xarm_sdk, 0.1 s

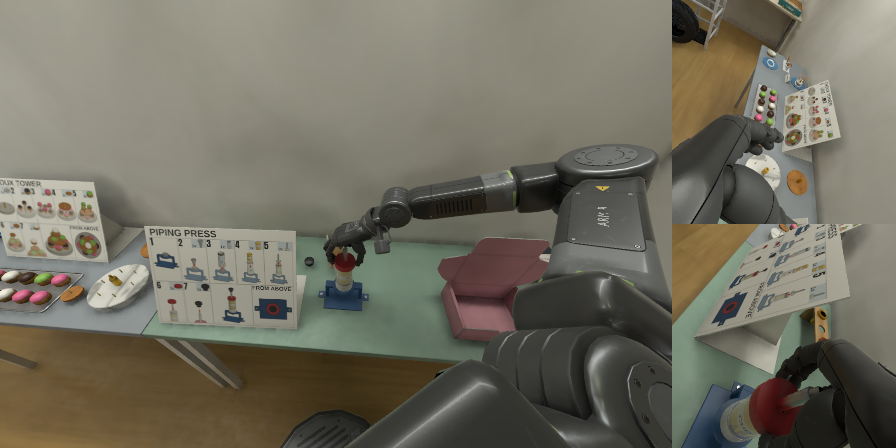R 403 -249 189, 0 0 -100, 66 75 0, 53, tips 15 13 124, 24 80 125, 6 81 125, -10 41 58, -21 40 52. L 494 301 543, 83 -37 -43, -29 -93 23, 96, tips 15 12 123, 21 -106 124, 4 -106 125, -13 -107 122, -28 -104 102. Base. Head -28 42. Camera 65 -40 683, 66 -35 -67, -47 -88 0
right.set_servo_cartesian([402.9, -249.0, 188.8, 179.9, 0.1, 138.9])
right.set_gripper_position(467)
right.move_thumb(14.7, 12.9, 124.3)
right.move_index(24.1, 80.4, 125.3)
right.move_middle(6.3, 80.8, 125.1)
right.move_ring(-9.8, 40.7, 57.8)
right.move_little(-21.4, 40.3, 52.1)
left.set_servo_cartesian([494.0, 300.6, 543.0, 151.8, -60.9, 7.7])
left.set_gripper_position(850)
left.move_thumb(15.0, 12.0, 123.1)
left.move_index(21.1, -105.7, 124.2)
left.move_middle(4.0, -106.2, 125.3)
left.move_ring(-12.6, -106.9, 121.5)
left.move_little(-28.1, -104.4, 102.2)
base.move(0.0, 0.0, 0.0)
head.move(-28.0, 41.9)

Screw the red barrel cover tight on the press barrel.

right.set_servo_cartesian([402.8, -248.1, 189.0, 180.0, 0.1, 130.8])
right.set_gripper_position(335)
right.move_thumb(15.7, 35.3, 120.8)
right.move_index(23.1, 69.4, 124.3)
right.move_middle(6.3, 69.8, 123.1)
right.move_ring(-9.8, 41.3, 56.5)
right.move_little(-21.4, 41.3, 51.1)
left.set_servo_cartesian([493.8, 300.8, 543.1, 151.7, -61.0, 7.8])
base.move(0.1, 0.2, 0.0)
